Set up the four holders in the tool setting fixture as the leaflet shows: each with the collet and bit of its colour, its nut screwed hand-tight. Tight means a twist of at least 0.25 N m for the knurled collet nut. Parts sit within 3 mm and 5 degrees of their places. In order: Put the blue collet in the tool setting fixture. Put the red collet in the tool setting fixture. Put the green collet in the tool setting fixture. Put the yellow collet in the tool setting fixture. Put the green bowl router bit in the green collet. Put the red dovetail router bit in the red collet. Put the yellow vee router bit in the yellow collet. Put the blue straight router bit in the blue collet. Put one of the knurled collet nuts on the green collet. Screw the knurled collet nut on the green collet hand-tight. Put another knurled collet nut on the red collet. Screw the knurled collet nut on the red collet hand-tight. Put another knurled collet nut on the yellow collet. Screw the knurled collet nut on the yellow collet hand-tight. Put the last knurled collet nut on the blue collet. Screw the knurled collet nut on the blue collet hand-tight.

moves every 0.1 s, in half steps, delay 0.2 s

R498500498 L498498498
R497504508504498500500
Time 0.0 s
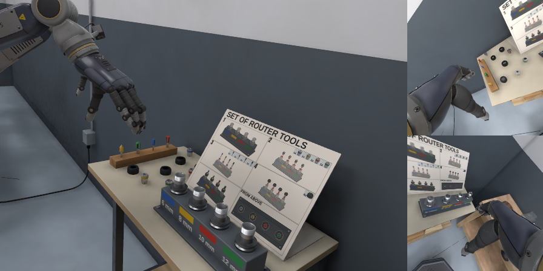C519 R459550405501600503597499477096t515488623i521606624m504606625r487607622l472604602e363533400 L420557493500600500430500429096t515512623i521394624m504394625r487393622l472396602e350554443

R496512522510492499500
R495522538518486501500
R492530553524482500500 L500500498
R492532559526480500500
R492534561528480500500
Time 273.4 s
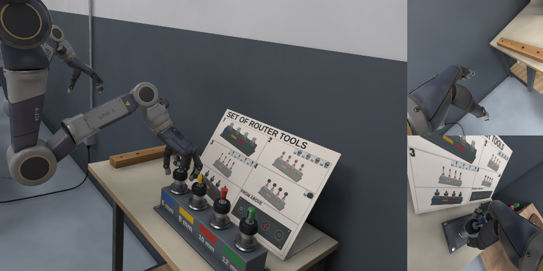C519 R495597445501600500598499481054t515512624i524581626m507582626r490541564l478539558e412580406 L386575561500600500411500454096t515512623i521394624m504394625r487393622l472396602e356578500

Rr500500502
R498490498l501500501
R498472498
R500450498
R500430498
R493428492506496500500t500492500i500508500m500508500
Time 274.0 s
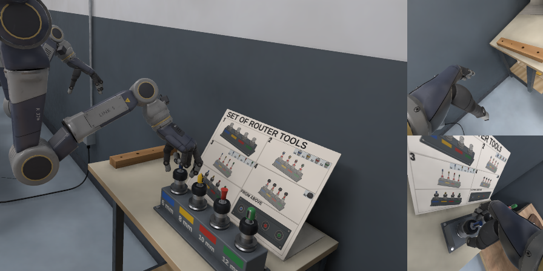C519 R495591445501600500598499481054t515512624i524581626m507582626r490541566l479539559e414579408 L386575561500600500411500454096t515512623i521394624m504394625r487393622l472396602e356578500

R485440479516488499500
R472456466524482498500
R459468461526480498500
R453476459526480498500
R451478457526480500500
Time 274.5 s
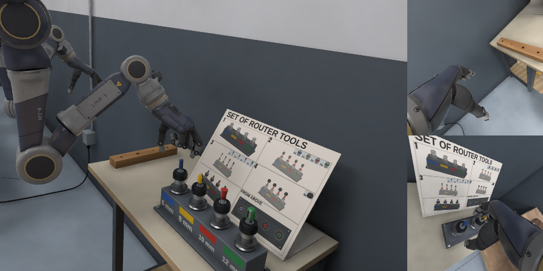C519 R489577439501599515600500493069t515504624i524589626m507589626r490541566l479539559e412580407 L386575561500600500411500454096t515512623i521394624m504394625r487393622l472396602e356578500

R451478459526480500500
R451480461526480502500
R456482465522482502500
R464486472516486501500
R477490482510492501500
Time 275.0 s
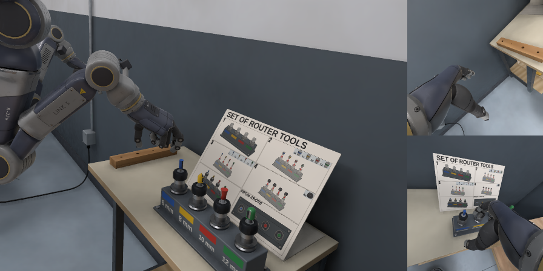C519 R476571429496593538599500511070t515504624i524589626m507589626r490541566l479539559e398578405 L386575561500600500411500454096t515512623i521394624m504394625r487393622l472396602e356578500

hold
hold
hold
hold
hold
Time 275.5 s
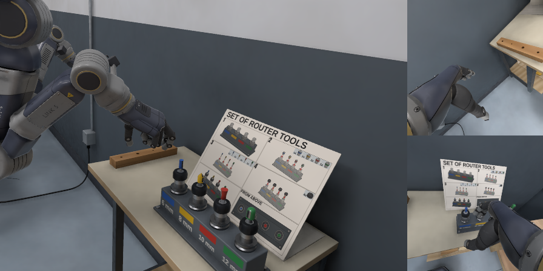C519 R474570427494591541599500515070t515504624i524589626m507589626r490541566l479539559e397578405 L386575561500600500411500454096t515512623i521394624m504394625r487393622l472396602e356578500

hold
hold
hold
hold
hold
